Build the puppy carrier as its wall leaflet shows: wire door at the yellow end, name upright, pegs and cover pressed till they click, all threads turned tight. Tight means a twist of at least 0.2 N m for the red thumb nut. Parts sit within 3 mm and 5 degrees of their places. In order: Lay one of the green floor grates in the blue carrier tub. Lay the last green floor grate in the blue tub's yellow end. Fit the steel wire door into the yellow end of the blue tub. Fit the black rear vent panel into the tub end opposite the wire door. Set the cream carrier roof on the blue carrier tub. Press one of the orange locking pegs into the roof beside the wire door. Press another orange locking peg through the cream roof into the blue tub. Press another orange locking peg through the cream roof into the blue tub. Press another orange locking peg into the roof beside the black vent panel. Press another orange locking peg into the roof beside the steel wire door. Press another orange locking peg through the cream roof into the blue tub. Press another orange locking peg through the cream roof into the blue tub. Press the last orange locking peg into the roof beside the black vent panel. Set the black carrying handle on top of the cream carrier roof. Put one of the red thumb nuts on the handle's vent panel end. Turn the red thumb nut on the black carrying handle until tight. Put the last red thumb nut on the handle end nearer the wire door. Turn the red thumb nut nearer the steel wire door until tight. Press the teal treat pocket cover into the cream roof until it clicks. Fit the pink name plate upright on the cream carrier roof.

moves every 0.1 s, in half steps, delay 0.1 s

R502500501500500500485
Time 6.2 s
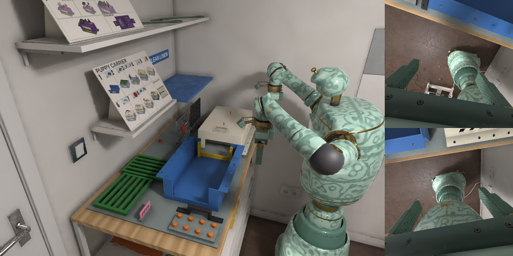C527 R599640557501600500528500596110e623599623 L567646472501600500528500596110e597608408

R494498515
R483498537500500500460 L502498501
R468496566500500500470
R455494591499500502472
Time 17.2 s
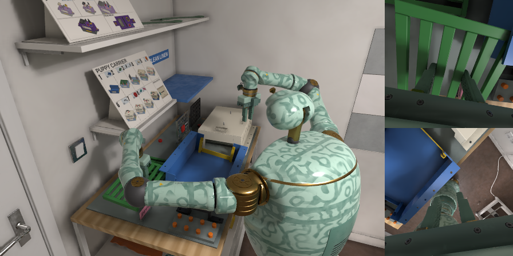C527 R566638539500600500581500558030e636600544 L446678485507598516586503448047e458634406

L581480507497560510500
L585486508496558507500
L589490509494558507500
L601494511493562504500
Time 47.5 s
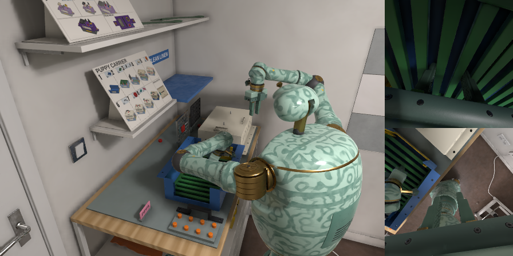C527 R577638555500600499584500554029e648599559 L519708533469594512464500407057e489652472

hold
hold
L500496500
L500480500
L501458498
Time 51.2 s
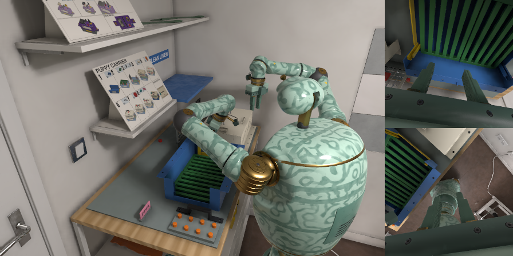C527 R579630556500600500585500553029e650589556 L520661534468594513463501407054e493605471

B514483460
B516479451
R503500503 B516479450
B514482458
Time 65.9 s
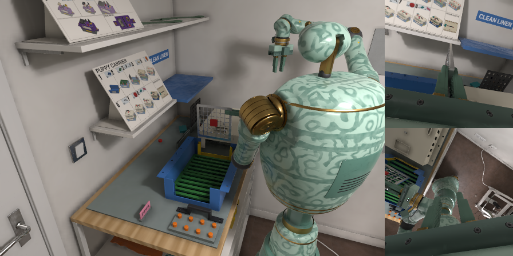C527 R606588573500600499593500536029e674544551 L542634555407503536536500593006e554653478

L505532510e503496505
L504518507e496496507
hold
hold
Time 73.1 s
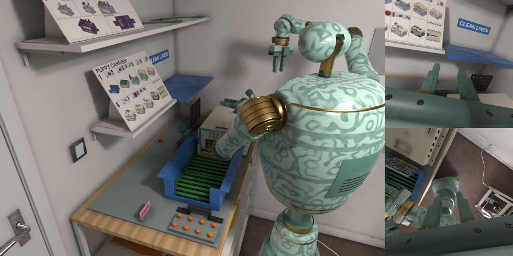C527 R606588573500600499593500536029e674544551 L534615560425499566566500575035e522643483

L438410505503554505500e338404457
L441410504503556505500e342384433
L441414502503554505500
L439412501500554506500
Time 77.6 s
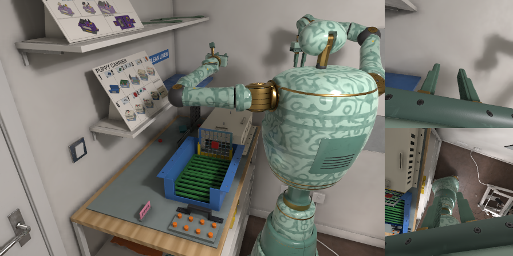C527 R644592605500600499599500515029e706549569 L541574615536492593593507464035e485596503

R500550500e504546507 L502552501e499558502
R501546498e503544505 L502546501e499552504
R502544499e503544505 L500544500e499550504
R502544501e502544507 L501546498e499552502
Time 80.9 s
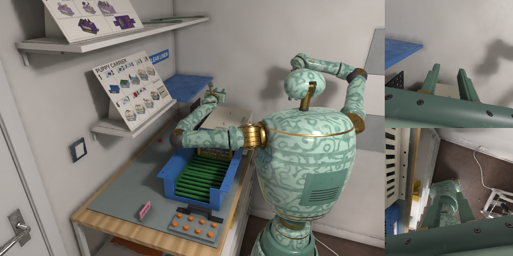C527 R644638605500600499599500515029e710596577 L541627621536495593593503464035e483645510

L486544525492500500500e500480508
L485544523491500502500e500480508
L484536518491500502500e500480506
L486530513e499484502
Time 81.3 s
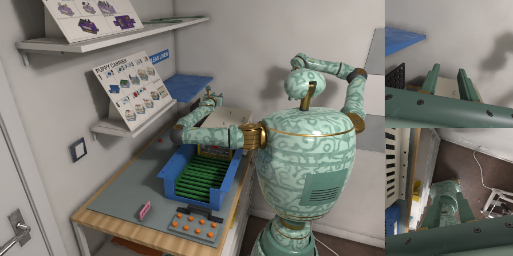C527 R644638605500600499599500515029e710596577 L538636627536501593593500464035e483640512

L492518506496500501500
L498510501
hold
hold
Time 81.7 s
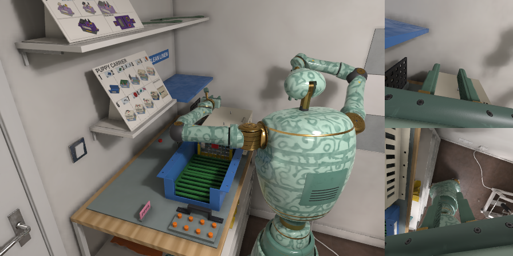C527 R644638605500600499599500515029e710596577 L536640629536504593593500464035e483639513

L497500495
L486512483498498499500
L473526471494498500500
L456542458490498499500
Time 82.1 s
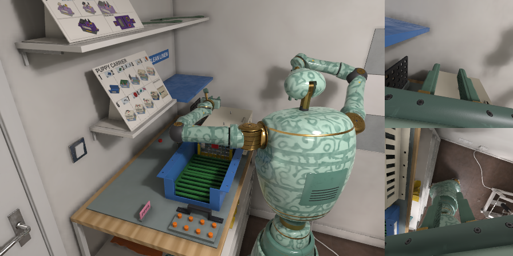C527 R644638605500600499599500515029e710596577 L534642626535505593593499465035e482639508

L444552455488498499500
L434554470490500499500
L428550491494502500500
L425542516499504502500
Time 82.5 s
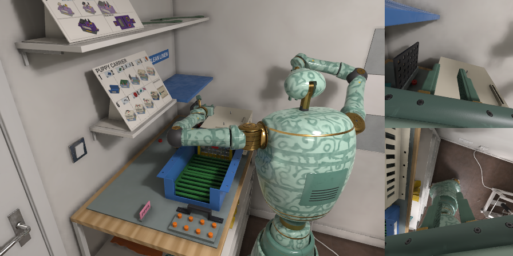C527 R644638605500600499599500515029e710596577 L521652619535512593594496465035e481638499

L424536532503504503500
L427540552506502502500
L432540568508500502500
L441540574508498500500
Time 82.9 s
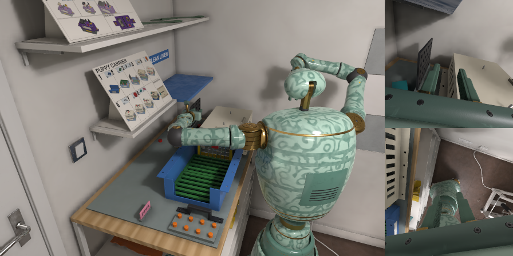C527 R644638605500600500599500515029e710596577 L504661628537509592593498463035e483641509

L450536571509498498500
L466526553506498500500
L477516535
L489506518502498501500
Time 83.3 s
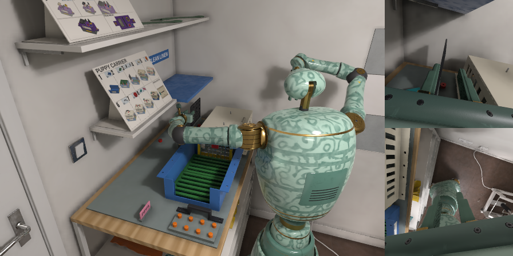C527 R644638605500600499599500515029e710596577 L495668642537504593593500463035e487647522

hold
hold
hold
L505498512
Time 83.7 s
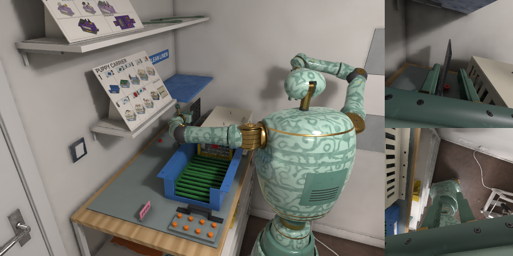C527 R644638605500600499599500515029e710596577 L494669643536504593593501464035e487647523

L509498526
L514498537501500498500
L517498542501498498500
L519498543
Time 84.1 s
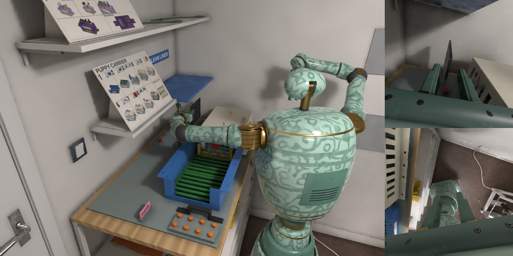C527 R644638605500600499599500515029e710596577 L496669650536503593593500464035e491648531

L517498540
L512498531
L508498521
L505498512
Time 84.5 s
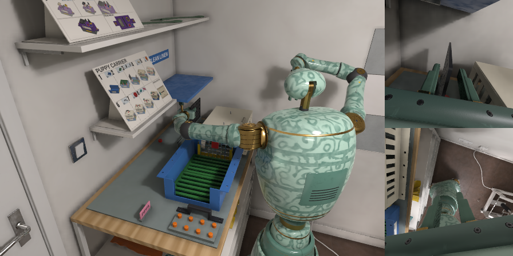C527 R644638605500600499599500515029e710596577 L499668658536503593593500464035e495649538

hold
L500500500
L500500500500500500465
hold
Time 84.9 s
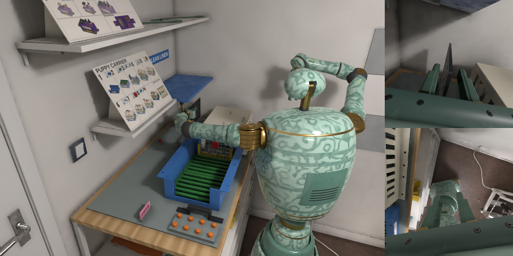C527 R644638605500600499599500515029e710596577 L500668659536503593593500464034e496649539

hold
hold
hold
hold
L501480498
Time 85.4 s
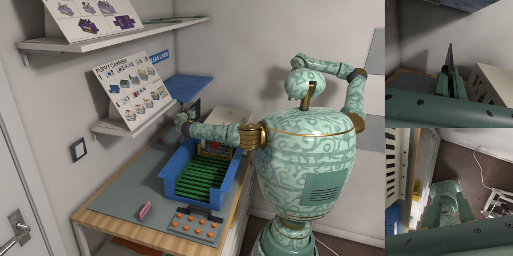C527 R644638605500600499599500515029e710596577 L500668659536503593593500464006e496649539

L501462498
L501448498
L502448494
L502454478
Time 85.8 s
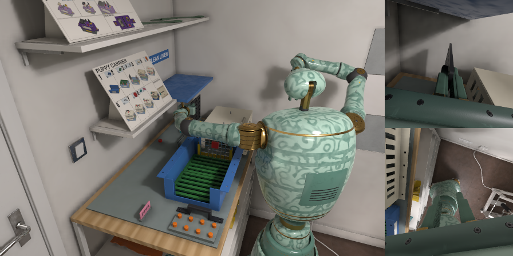C527 R644638605500600499599500515029e710596577 L500659658536504593593500464006e494644537

L502464457502500499500
L502474436
L504480422504500499500
L505486418504500499500
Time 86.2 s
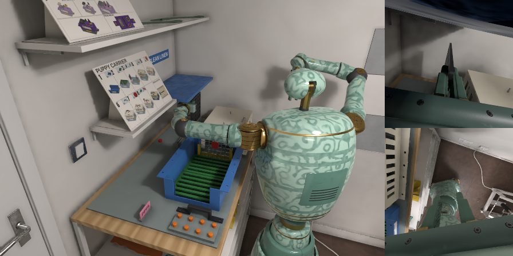C527 R644638605500600499599500515029e710596577 L500654646535502594594500465006e486641523

L506488416504500499500
L506488416504500499500
L505488418504500499500
L505488418504500499500
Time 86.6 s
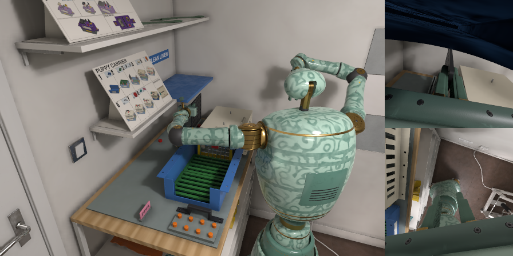C527 R644638605500600499599500515029e710596577 L501652628534500594594500466006e482641504

L505484418504500499500
L508476421504500501500
L511466426503500503500
L514452437503500505500
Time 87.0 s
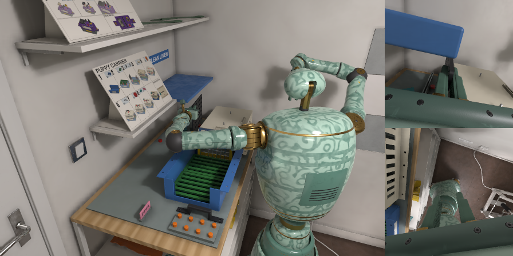C527 R644638605500600499599500515029e710596577 L503647611533499594594501467006e482637487

L516440446502500507500
L517432455502500507500
L521430458502500507500e512472460
L531438459501502504500e514466460
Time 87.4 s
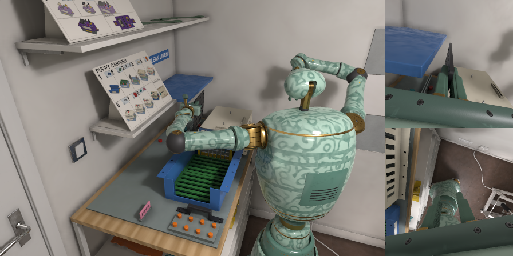C527 R644638605500600499599500515029e710596577 L507634600533500594594507467006e484631476

L543450458498502499500e516464461
L558470459495504494500e515472463
L562486458494504492500
L552496465496504493500
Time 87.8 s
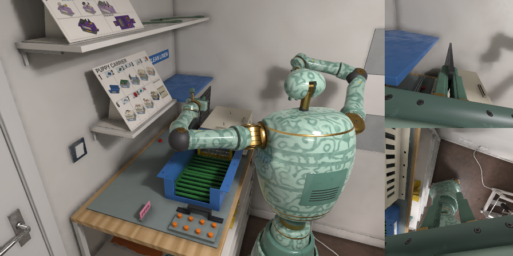C527 R644638605500600499599500515029e710596577 L518627591535503594594503465006e488624467

L538498478497502495500
L520500489
hold
L501498498501502498500
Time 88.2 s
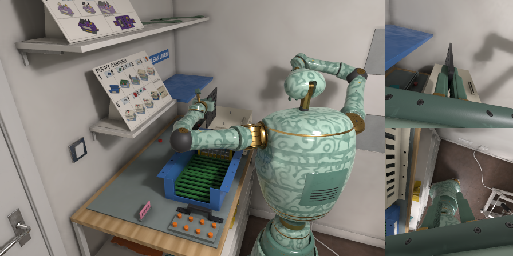C527 R644638605500600499599500515029e710596577 L523627588535504593594500465006e489623465

hold
L500498500
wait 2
R501494498 L501492498
R501478496e500480494 L501478496e501480498
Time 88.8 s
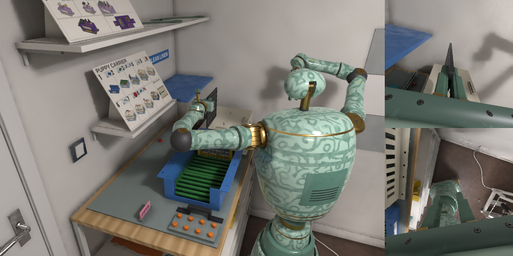C527 R644638605500600499599500515029e710596577 L523627588536504593593499464006e489623465

R501460496e498462491 L501462496502500501500e499462498
R501450496e497452489 L501450496e498452499
R501450498e495454488 L501448498e498450501
R500456500e495456490 L499454502e499452502
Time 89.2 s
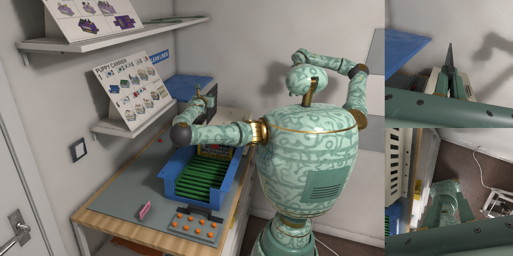C527 R644629604500600500599500515029e709586574 L523618587536503593593500464006e489612465

R499466502e496462493 L499464502e497462503
R499480502e499472498 L499480502e494478505
R499494502 L499494502500498500500e495494503
Le498502501
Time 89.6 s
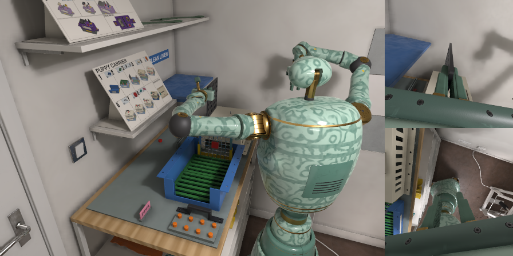C527 R644622605500600499599500515029e708580574 L523612588536503593593500464006e488607466

Le500502500
Le501500498
Le501500498
hold
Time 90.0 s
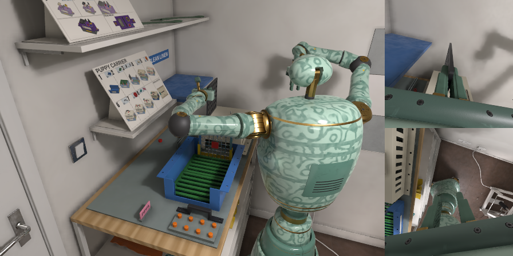C527 R644623605500600499599500515029e708580574 L523612588535503594594500465006e488607466

hold
B498500503
B493498511
R501498496 B485496523
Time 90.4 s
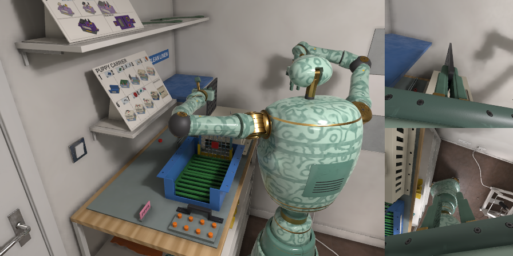C527 R643623605500600499599500515029e708580574 L522612587535503594594500465006e489607463

B476493535
B468491546
L502494492 B463489555
B458487564
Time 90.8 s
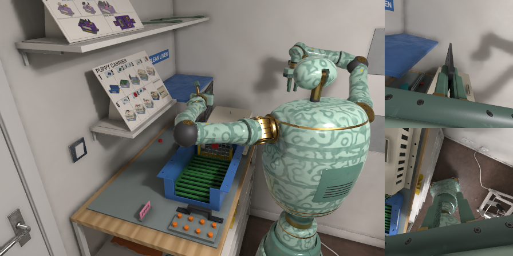C527 R635623596500600499596500527029e702580572 L517612564523503597597500477006e500606433

B454486570
B452485573
B450484576
B449484577
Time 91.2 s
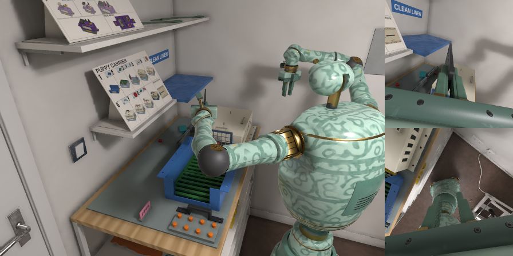C527 R623623578500600499588500547029e693580569 L514612521502503600600500498006e526606388

B450484575
B453485571
B456487566
B462489558
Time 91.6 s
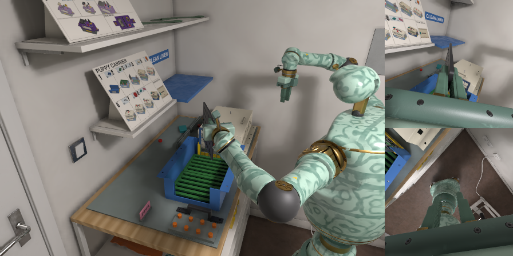C527 R615623556500600500576500565029e685580564 L522612477480503598598500520006e562606351

B468490548
B474492539
B482495527
B490498515
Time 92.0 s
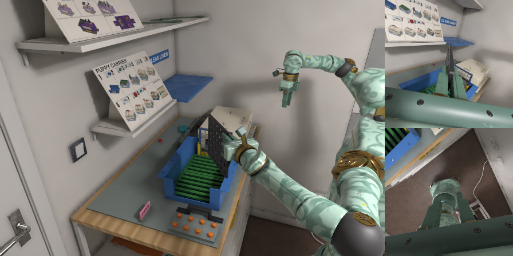C527 R612623543500600500566500575029e681580560 L531612451466503594594500534006e585606334

hold
hold
hold
hold
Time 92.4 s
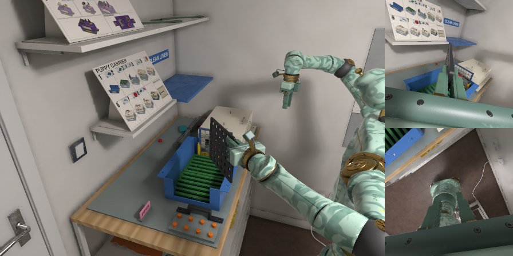C527 R611623541500600500565500576029e681580560 L532612448465503594594500535006e586606333

hold
hold
hold
hold
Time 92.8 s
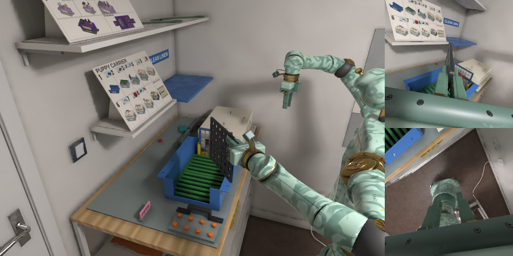C527 R612623541500600500565500576029e681580560 L532612448465503594594500535006e586606333

hold
L486502504500490500500
L473508513501480498500
L459512528501470498500e445570526
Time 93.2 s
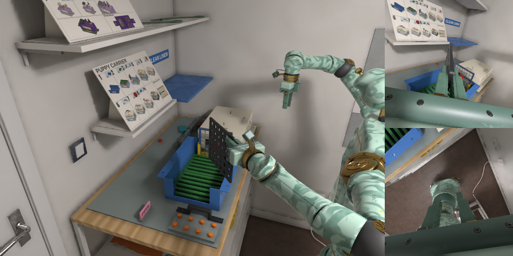C527 R612623541500600500565500576029e681580560 L530613449460504592592500540006e583615334

L444514536498458499500
L439514538500448500500
L446514536502442501500
L456518529502440501500
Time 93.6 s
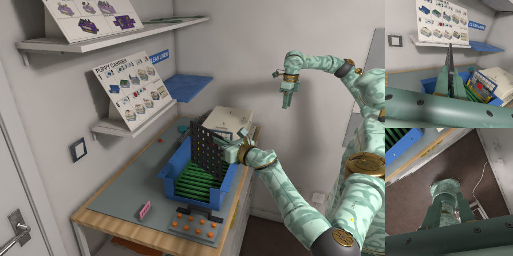C527 R612623541500600500565500576029e681580560 L518617457432505573574500568006e566621348

L470522523502440501500
L487530530501450502500
L500546550501466502500
L505558562501480502500
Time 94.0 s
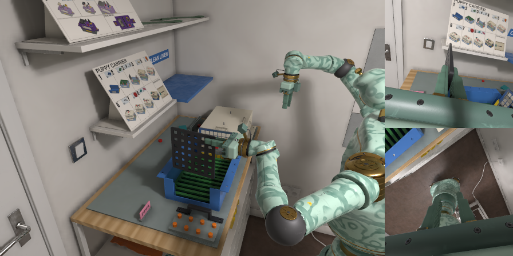C527 R612623541500600500565500576029e681580560 L512622463409504542542501591006e551628372

L507558560501490502500
L507550542502496501500
L502538513e499516518
L500524494500500500500e502502494
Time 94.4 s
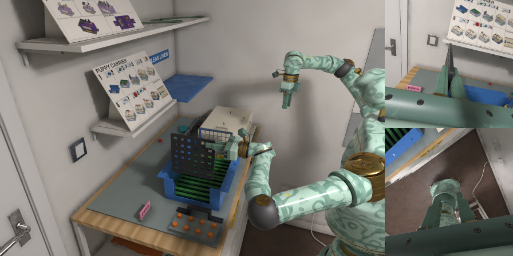C527 R612623541500600500565500576029e681580560 L513634474406503535535500594006e548636384

hold
L501502496
hold
hold
